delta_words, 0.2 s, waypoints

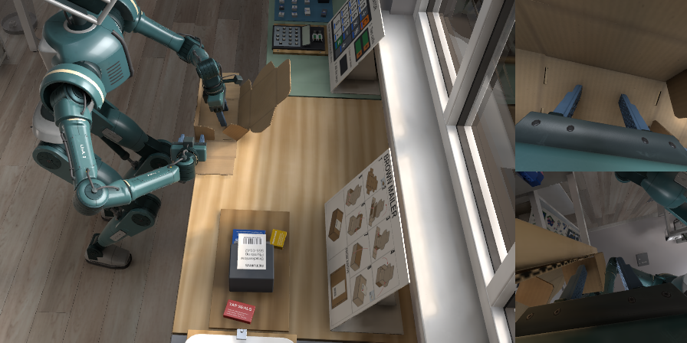R -194 1390 1350, 1 33 94, -100 0 2, 55. L -93 1400 1475, 23 97 -1, -3 0 -100, 67. Base. Camera 1417, 1 75 66, 100 -2 0

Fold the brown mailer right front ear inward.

R right 12 away 22 tipaway 0 open 1 L down 13 away 1 tipaway 0 B500500500
